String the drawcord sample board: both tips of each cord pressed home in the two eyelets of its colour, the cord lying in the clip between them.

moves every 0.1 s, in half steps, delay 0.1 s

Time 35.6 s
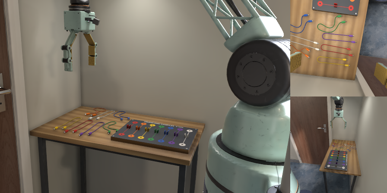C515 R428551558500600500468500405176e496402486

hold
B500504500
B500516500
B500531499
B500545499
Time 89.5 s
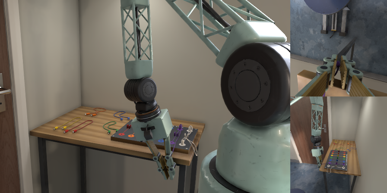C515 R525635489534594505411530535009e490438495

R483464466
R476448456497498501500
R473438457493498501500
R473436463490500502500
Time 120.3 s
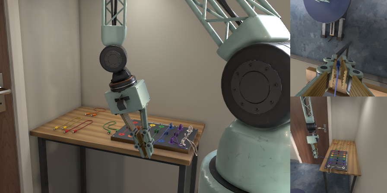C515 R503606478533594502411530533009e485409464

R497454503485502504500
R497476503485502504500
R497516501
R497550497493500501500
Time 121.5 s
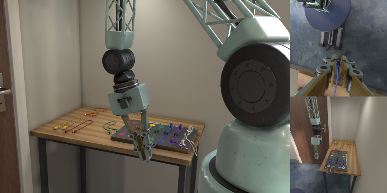C515 R503612481529595490410531530009e489415474

R560438527510538502500
R573428524513550501500
R578428522513556499500
R576436521512558497500
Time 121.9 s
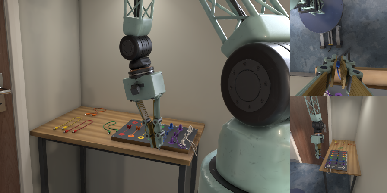C515 R514600486523597490420525554009e507403471

R563464520515564496500
R546494519516566494500
R523522517519562493500
R508534517519554493500
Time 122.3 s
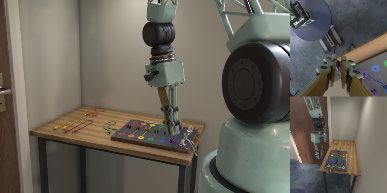C515 R526592490519598490447519583009e523396469

R495538522519548493500
R477530536519542491500
R462520551522536490500
R453512565520528489500
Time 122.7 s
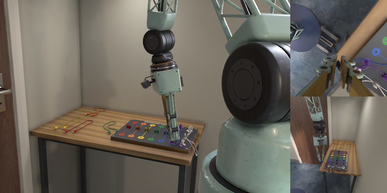C515 R527599495520598495487508599009e519401474

R451508579519520491500
R466506581514512493500
R482506578511506496500
R496504562
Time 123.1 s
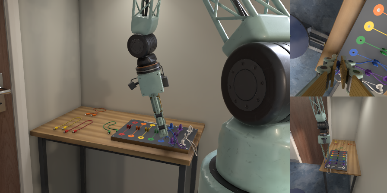C515 R518601510527596501503497600009e510407477

R501502542
R504502521
hold
R500500500
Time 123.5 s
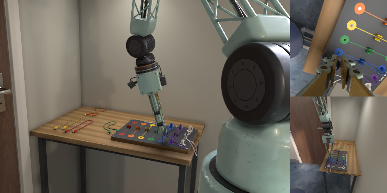C515 R518601519527596503504495600009e511409480

hold
hold
hold
R487514501500502500500
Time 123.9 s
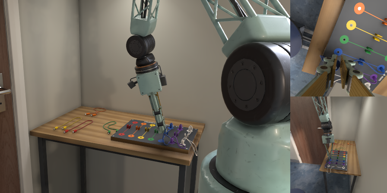C515 R518601519527596505504494600009e511409480

R476526500
R478530501501500498500
R491522500
R498514499
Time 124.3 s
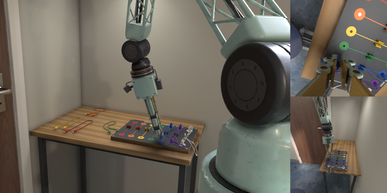C515 R514606519529596504505494600009e507412482

R500510500
R503506499
R503506499
R502508501
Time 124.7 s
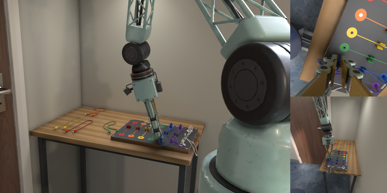C515 R514608519528596505504494600009e506414483

R502512501
R502516501501500507500
R504518502501500512500
R504518502502500516500
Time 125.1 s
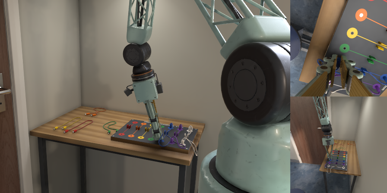C515 R514609519526597505505493600009e507415484

R504514502500500515500
hold
R502514501500500504500
hold
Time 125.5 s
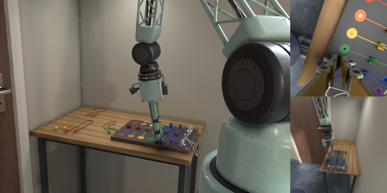C515 R515610519517598505505494600009e512413485

hold
R502506501
R502500501499502502510
R502498501
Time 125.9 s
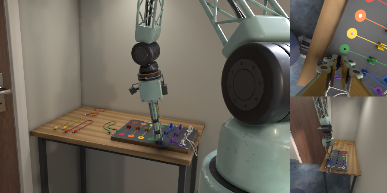C515 R515610519518598505505494600009e512413485

R502498501502500501500
hold
hold
R495492502
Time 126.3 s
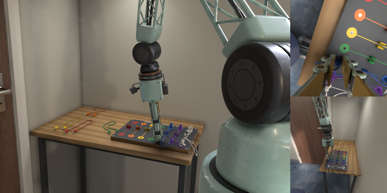C515 R515610519517598505506494600020e513413485

R488484503500498500500
R474468510497490501500
R460458519496480500500
R447454531495462502500
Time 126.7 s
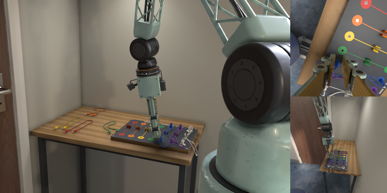C515 R512606520517598506503494600020e512410482

R437460542497448503500
R437476548496440505500
R438490549496438505500
R438498549496436505500
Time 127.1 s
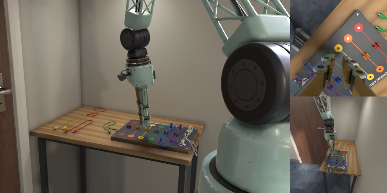C515 R499598529513599508465497593020e510407477

R435502547496436505500
R434504549494436504500
R433506551494434504500
R431506550497432503500
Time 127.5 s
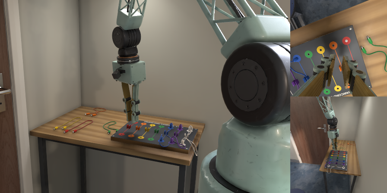C515 R485598539508599507427501568020e506411480

R430506548498432505500
R431510546498436505500
R436516544498442505500
R443528538500456504500
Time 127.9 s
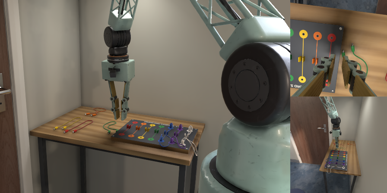C515 R471600549504600506404502527020e501417484

R456536530501472503500
R470536522501486503500
R482528511
R491514505
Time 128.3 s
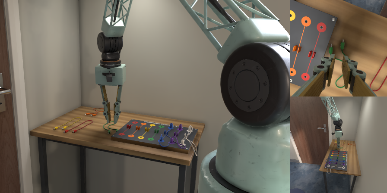C515 R463606554502600505400502509020e495426489

R497506501
hold
hold
R499502497
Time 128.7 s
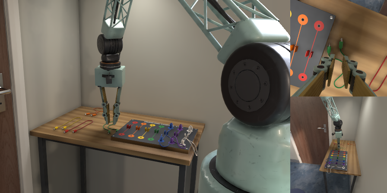C515 R462607555501600506400501509020e495427490

R497516481502498501500
R495530467504494502500
R495534467
R497528483
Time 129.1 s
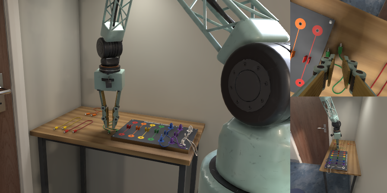C515 R462611551500600507400500507020e494428489

R501520494
R500512500
R500504500
hold
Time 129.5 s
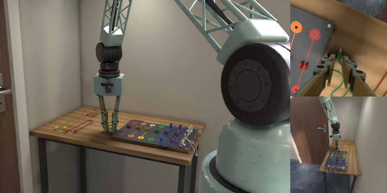C515 R461615549500600508400500507020e492430490

hold
R500500500500500500490
hold
hold
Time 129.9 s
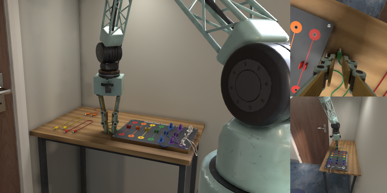C515 R461615549500600508400500507020e492430490

hold
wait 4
R498492504500500500495
R492482507500500500495
R478462525503500499495
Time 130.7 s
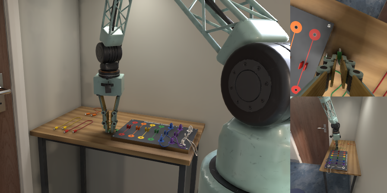C515 R461615549500600507400500507010e492429490

R463444543504500500500
R459422563505500498500
R465410578504500500500
R485404586506500501500
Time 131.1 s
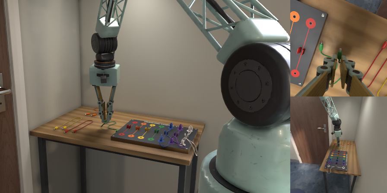C515 R455604557501600510400500506009e492426487

R511402586506500501500
R536400571508500501500
R548400548
R540400505504500500500
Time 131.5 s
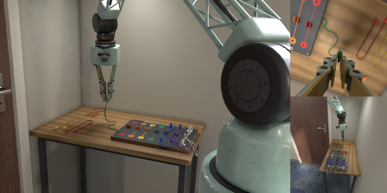C515 R455586572501599512400500507009e498421486

R521398468
R497398435
R485398421
R497400420
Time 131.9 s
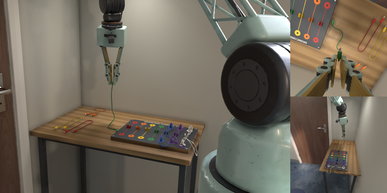C515 R461565572499599516400498506009e505406474

R523400425
R543400429
R549396430
R537392433
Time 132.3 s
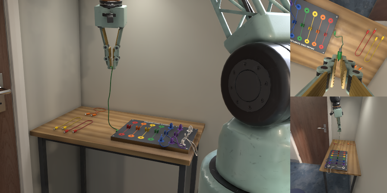C515 R463544556500599517400499506009e512391456

R521388439495502496500
R512392448495506496500
R511406457497512497500
R514438454499518497500
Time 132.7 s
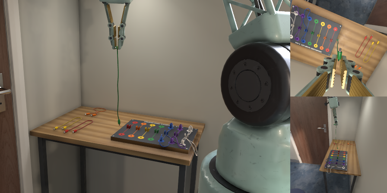C515 R470519542500599517400499508009e522379439

R517470444501524498500
R523492429503530497500
R529496417506536496500
R537498409506542496500
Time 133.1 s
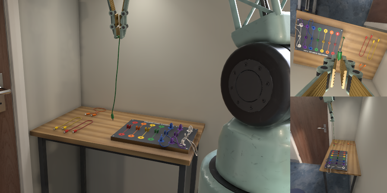C515 R474510531503598518403499524009e526373426

R543500405505548494500
R548500403505550494500
R547504405504552491500
R547520411501550492500
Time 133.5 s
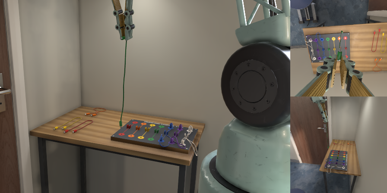C515 R482510512512597523416498554009e532367411

R543546425501544492500
R537576438500538491500
R532598453499534493500
R525608469498526495500
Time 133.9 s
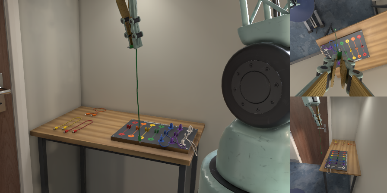C515 R491518496523595521437498577009e532366406

R523610482500520496500
R518612499502514496500
R516610518504510495500
R520600544508508488500
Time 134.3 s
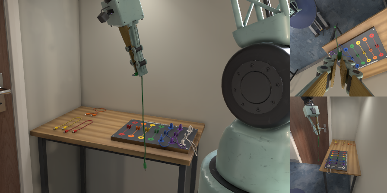C515 R496541492531593517450500586009e520372419

R525588566512510483500
R528576583514512478500
R530570588516512474500
R530564590516510474500
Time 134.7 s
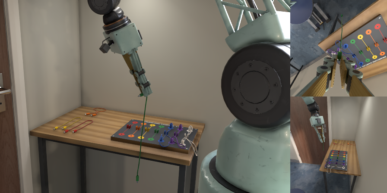C515 R500559501540590518456502590009e505385440

R530564590517510472500
R530562590517510472500
R527564591515508472500
R530564590515508472500
